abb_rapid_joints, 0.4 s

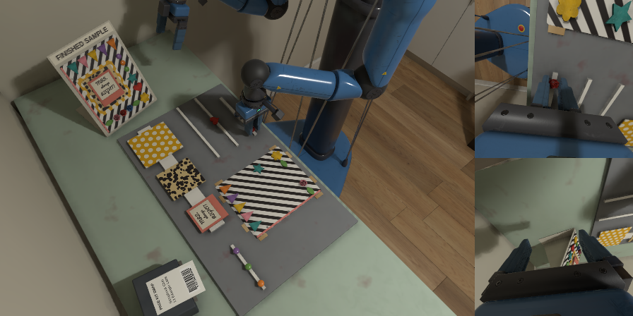R joints 25 -9 135 10 -106 -21, 397 -326 953, 37 0 -93, 0 100 0, 94. L joints -32 -7 113 0 -106 -58, 343 55 833, 0 0 -100, 100 1 0, 21. Torso joints 703. Base. Camera 768 560 1692, -32 -43 -84, -81 59 0
T_ROB_R: MoveAbsJ [25.3,-9.0,135.1,9.6,-105.9,-21.1], vmax, fine, tool0;
T_ROB_R: g_MoveTo 94.0;
T_ROB_L: MoveAbsJ [-31.5,-6.8,113.0,-0.1,-106.5,-58.0], vmax, fine, tool0;
T_ROB_L: g_MoveTo 20.8;
Set_torso [703.3];
Set_base [0.0,0.0,0.0];

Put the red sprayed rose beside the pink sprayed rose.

T_ROB_L: MoveAbsJ [-31.4,-6.7,113.6,-0.2,-107.0,-58.1], vmax, fine, tool0;
T_ROB_L: g_MoveTo 15.2;
Set_base [0.1,0.1,0.0];
